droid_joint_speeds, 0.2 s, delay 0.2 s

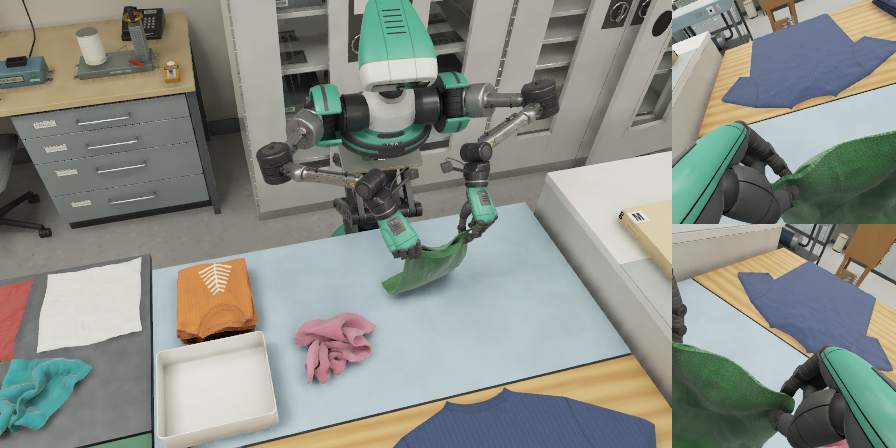R joints 108 38 -77 84 88 -68 37, 626 -71 1028, -12 28 -95, 96 28 -3, 0, tips 16 39 123, 17 58 125, 7 45 63, -10 42 56, -22 42 51. L joints 135 39 -109 102 82 -66 88, 595 78 1025, 6 -30 -95, -96 -28 3, 0, tips 16 -38 123, 16 -57 125, 7 -45 63, -10 -43 56, -22 -42 51. Torso joints 174. Base. Camera 1510 -416 2077, -69 12 -71, 17 98 -1

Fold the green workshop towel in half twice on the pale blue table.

[-0.08, -0.17, -0.03, -0.30, 0.03, 0.03, -0.17, 1.00, 0.000, 0.000, 0.000, 0.000, 0.000, 0.000, 0.000, 0.000, 0.000, 0.000, 0.000, 0.000, 0.000, 0.000, 0.000, -0.14, -0.09, -0.05, -0.24, 0.08, 0.09, -0.15, 1.00, 0.000, 0.000, 0.000, 0.000, 0.000, 0.000, 0.000, 0.000, 0.000, 0.000, 0.000, 0.000, 0.000, 0.000, 0.000, 0.003, 0.000, 0.000, 0.00]
